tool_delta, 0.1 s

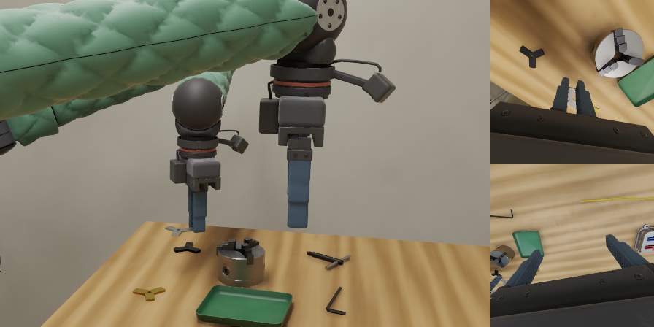R 63 213 736, 0 100 0, -6 0 -100, 110. L -75 370 1119, 0 100 0, 36 0 -93, 13. Camera 1303, 1 23 97, 100 -2 0

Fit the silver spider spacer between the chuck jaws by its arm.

R500500500500500500500 L524521483500500519495
